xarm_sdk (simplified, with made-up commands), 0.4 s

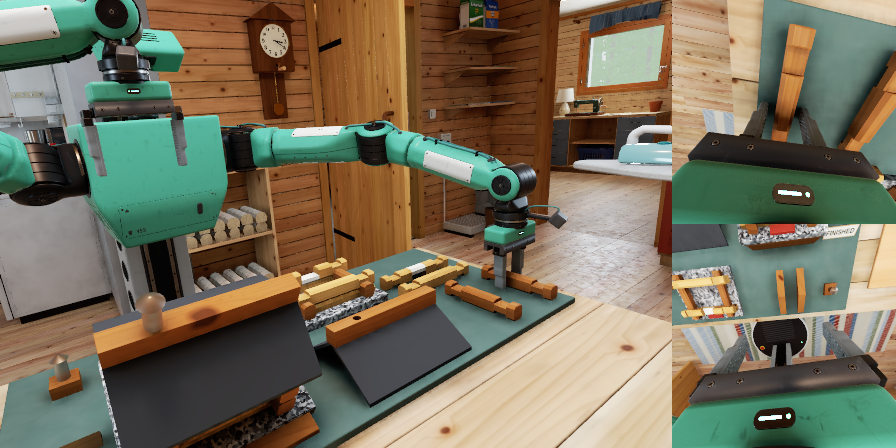R 485 -125 1102, 0 0 -100, 0 -100 0, 110. L 773 480 787, 0 0 -100, -9 -100 0, 46. Camera 1182 -295 1151, -76 60 -26, 63 77 -8
right.set_servo_cartesian([485.2, -125.2, 1101.9, 179.9, 0.1, 0.0])
right.set_gripper_position(850)
left.set_servo_cartesian([773.2, 480.0, 787.5, -179.9, 0.1, -4.9])
left.set_gripper_position(356)

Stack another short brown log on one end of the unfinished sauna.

right.set_servo_cartesian([485.0, -125.3, 1101.9, 180.0, 0.0, 0.0])
left.set_servo_cartesian([773.4, 480.1, 786.5, -179.9, 0.1, -4.9])
left.set_gripper_position(81)
